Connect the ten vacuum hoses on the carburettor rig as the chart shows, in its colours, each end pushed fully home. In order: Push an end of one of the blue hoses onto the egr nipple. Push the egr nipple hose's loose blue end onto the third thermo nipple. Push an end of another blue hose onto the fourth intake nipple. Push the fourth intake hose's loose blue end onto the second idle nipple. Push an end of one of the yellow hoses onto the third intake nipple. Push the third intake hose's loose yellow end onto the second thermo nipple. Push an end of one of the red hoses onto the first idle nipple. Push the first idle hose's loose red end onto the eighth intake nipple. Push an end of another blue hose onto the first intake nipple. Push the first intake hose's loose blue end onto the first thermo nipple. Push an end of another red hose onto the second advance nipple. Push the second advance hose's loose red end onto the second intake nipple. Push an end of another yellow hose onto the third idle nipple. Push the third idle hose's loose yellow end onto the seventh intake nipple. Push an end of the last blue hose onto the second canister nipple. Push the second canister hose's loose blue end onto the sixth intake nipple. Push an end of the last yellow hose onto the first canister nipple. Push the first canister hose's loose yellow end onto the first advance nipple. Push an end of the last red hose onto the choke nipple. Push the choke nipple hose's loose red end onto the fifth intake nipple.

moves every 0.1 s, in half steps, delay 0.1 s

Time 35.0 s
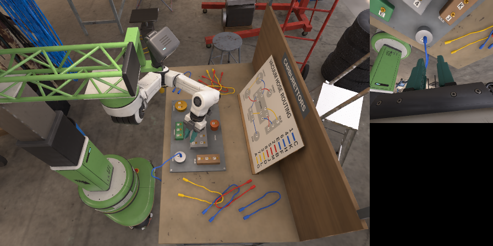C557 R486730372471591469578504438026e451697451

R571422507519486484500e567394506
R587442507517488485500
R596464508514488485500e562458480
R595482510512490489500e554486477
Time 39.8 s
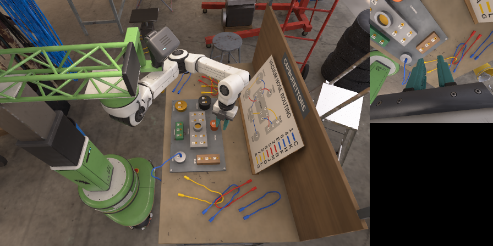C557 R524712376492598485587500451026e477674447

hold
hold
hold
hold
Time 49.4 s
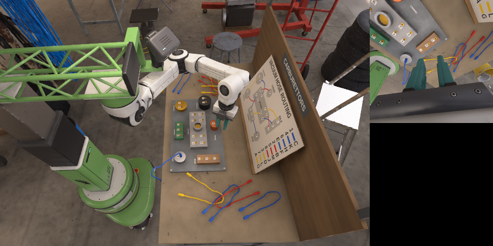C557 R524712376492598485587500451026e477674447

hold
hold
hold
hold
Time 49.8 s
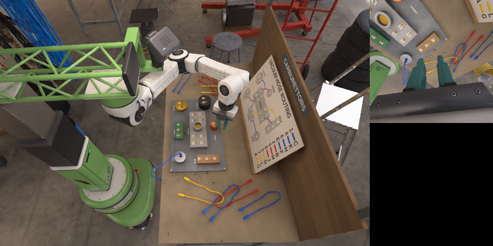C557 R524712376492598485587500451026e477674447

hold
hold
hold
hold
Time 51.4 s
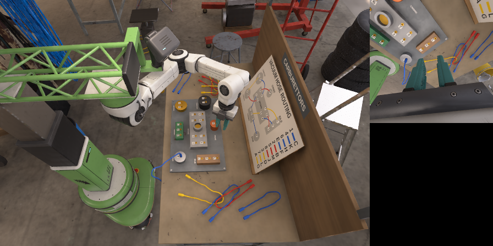C557 R524712376492598485587500451026e477674447

hold
hold
R481508488502504501504
R461516476502508501500
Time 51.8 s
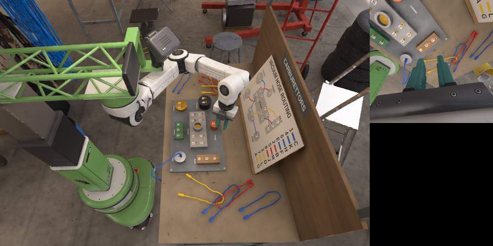C557 R524712376492598485587500451026e477674447

R442524464502518504500e505504496
R434528459506528506500e518492490
R427532455507534507500e526484485
R426532456506536509500e532490480
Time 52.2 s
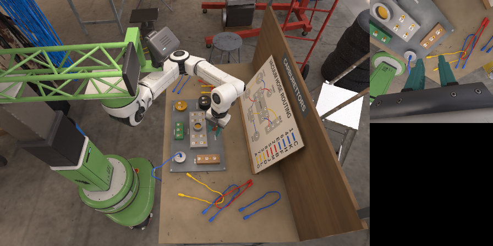C557 R513717369488599489580503440030e479675445

R425532458505538510500e536504473
R426532456504538512500e542516467
R424530455504536512500
R424532455503536514500
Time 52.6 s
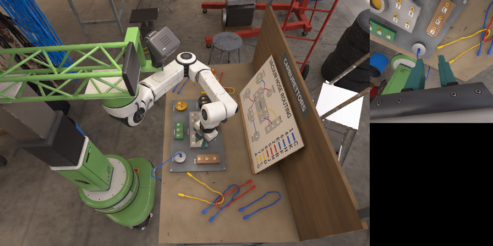C557 R497724360479598498561511421030e487675440

R426532456503536514500
R427532455500536514500
R427532455500534514500
R428534457499534516500
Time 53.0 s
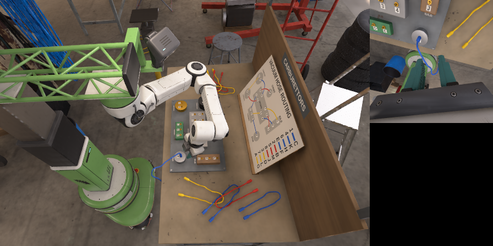C557 R481731350470595507536518409030e497681429

R428536457499534516500
R429538458498534518500e533544424
R432542458498534518500
R436548460496534518500
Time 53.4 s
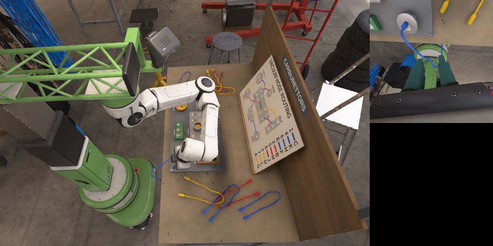C557 R466739341462591515510520403030e505691413

R443560467496534518500
R452568475496532518500
R460574485496526518500
R464574494496520514500
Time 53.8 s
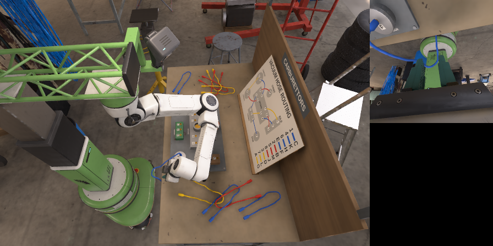C557 R454751334455586524483518403030e507703399

R469566504497512508500
R474552507
R484530507
hold
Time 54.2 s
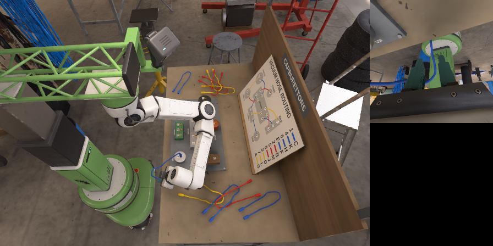C557 R447765335451583527472514405030e503711396

hold
hold
hold
hold
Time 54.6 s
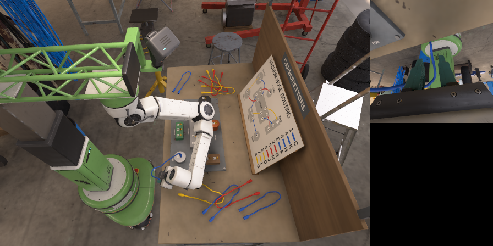C557 R446767335451583527472514405030e502712397

hold
hold
hold
hold
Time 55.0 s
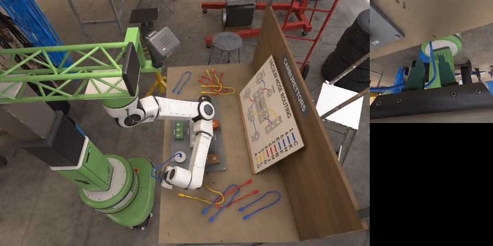C557 R446767335451583527472514405030e502711397

hold
hold
hold
hold
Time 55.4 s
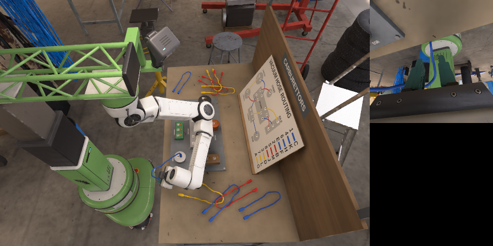C557 R446767335451583527472514405030e502711397

hold
hold
hold
hold
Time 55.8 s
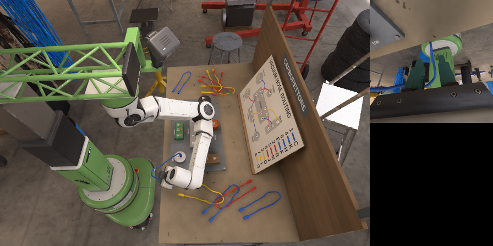C557 R446767335451583527472514405030e502711397

hold
hold
hold
hold
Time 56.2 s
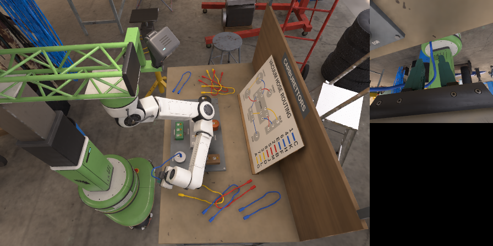C557 R446767335451583527472514405030e502711397

hold
hold
hold
hold
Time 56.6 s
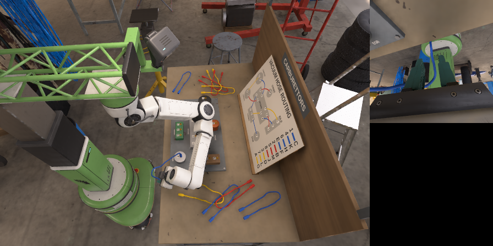C557 R446767335451583527472514405030e502711397

hold
hold
hold
hold
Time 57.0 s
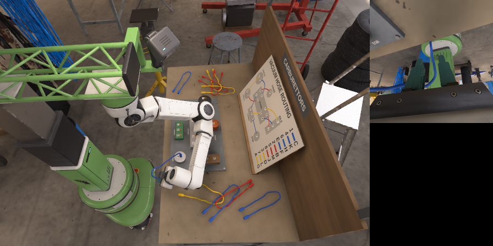C557 R446767335451583527472514405030e502711397

hold
hold
hold
hold
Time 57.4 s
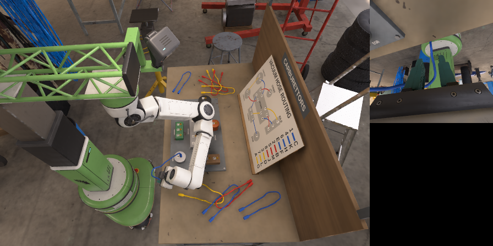C557 R446767335451583527472514405030e502711397

hold
hold
hold
hold
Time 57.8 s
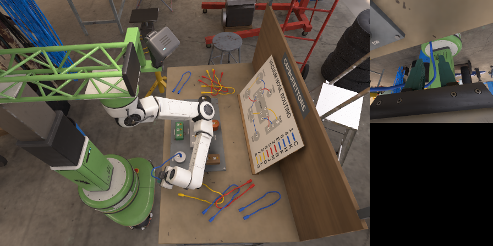C557 R446767335451583527472514405030e502711397

hold
hold
hold
hold
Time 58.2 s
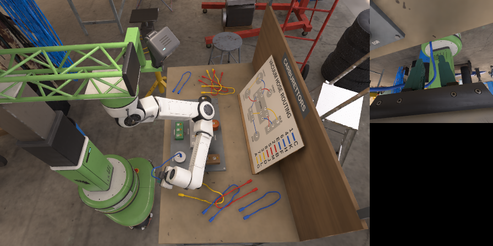C557 R446767335451583527472514405030e502711397

hold
hold
hold
hold
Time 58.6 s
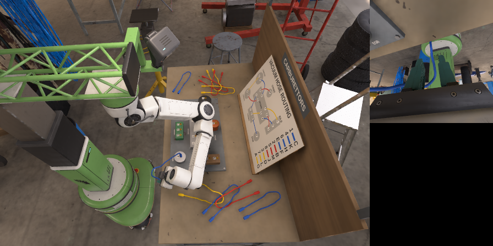C557 R446767335451583527472514405030e502711397

hold
hold
hold
hold
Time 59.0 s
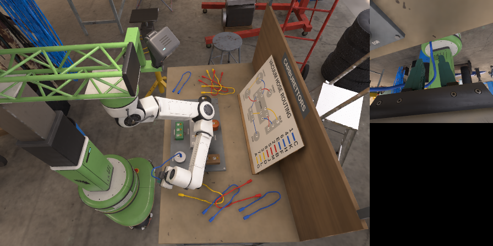C557 R446767335451583527472514405030e502711397

hold
hold
hold
hold
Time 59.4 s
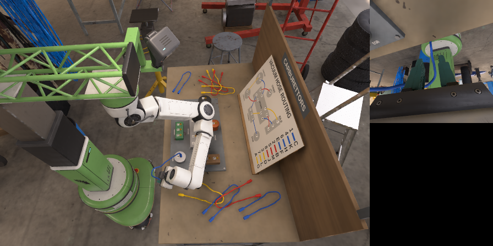C557 R446767335451583527472514405030e502711397

hold
hold
hold
hold
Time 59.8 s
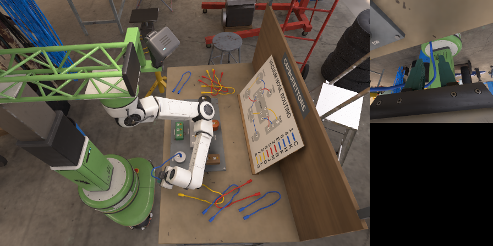C557 R446767335451583527472514405030e502711397

hold
hold
hold
hold
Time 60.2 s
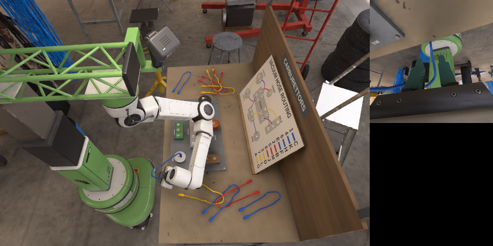C557 R446767335451583527472514405030e502711397

hold
hold
hold
hold
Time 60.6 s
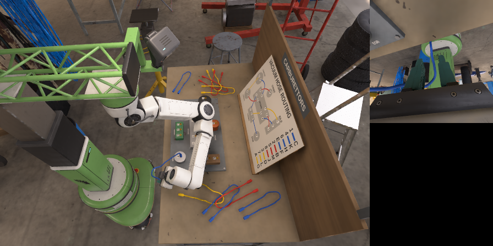C557 R446767335451583527472514405030e502711397

hold
hold
hold
hold
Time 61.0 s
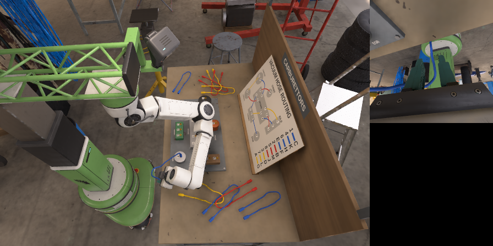C557 R446767335451583527472514405030e502711397

hold
hold
hold
hold
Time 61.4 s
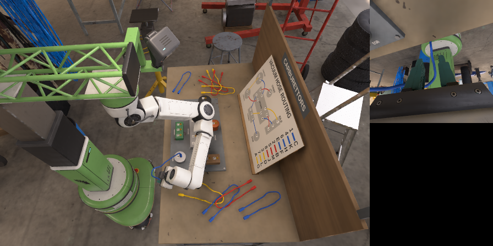C557 R446767335451583527472514405030e502711397

hold
hold
hold
hold
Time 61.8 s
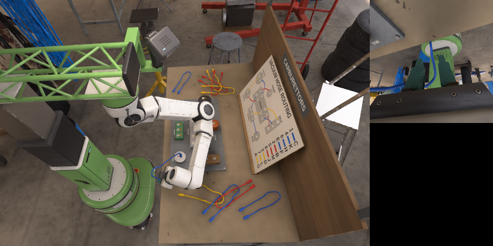C557 R446767335451583527472514405030e502711397

hold
hold
hold
hold
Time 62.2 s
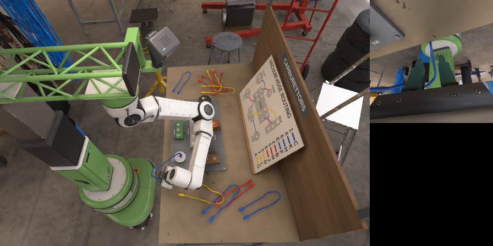C557 R446767335451583527472514405030e502711397

hold
hold
hold
hold
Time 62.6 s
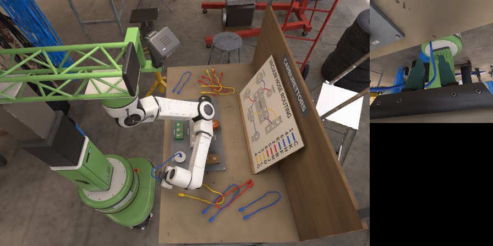C557 R446767335451583527472514405030e502711397

hold
hold
hold
hold
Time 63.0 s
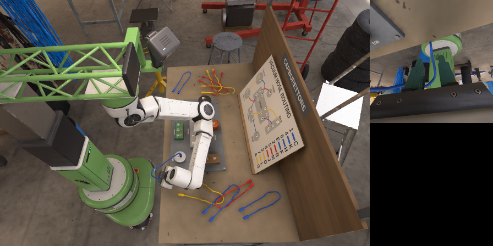C557 R446767335451583527472514405030e502711397

hold
hold
R487520506
R474542512
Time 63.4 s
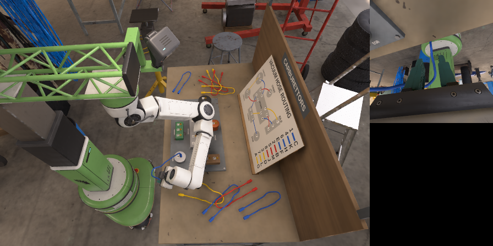C557 R446767335451583527472514405030e502711397

R470548514
R474542512
R479534511
R486524508
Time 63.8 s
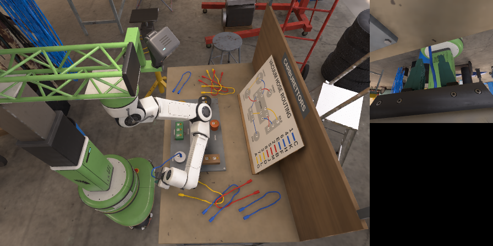C557 R441776337451583527472514405030e499715398

R491512504
R497504501
hold
R500500500498500499470
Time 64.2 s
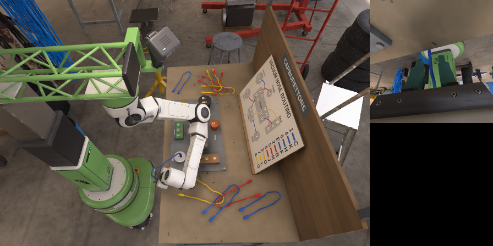C557 R439779338451583527472514405030e498717398

hold
hold
hold
hold
